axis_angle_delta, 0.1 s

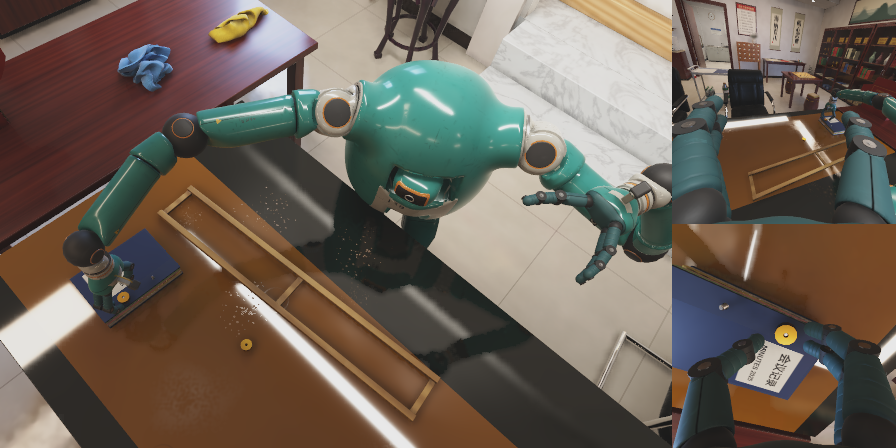R 461 -661 837, 0 0 -100, 99 -15 0, 43, tips 0 -31 145, 12 30 146, -12 30 146. L 390 172 1281, 58 -81 -7, -81 -58 6, 126, tips 0 75 145, 12 -74 147, -12 -74 147. Base. Camera 808 -193 1904, -51 1 -86, -14 99 9

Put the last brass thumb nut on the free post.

right position: 0.0 0.5 1.5; rotation: 0.00 0.00 1.00 11.5; gripper: 4.4; thumb: 0.0 0.0 0.0; index: 0.0 0.1 0.0; middle: 0.0 0.0 0.0
base: 0.0 0.0 0.0
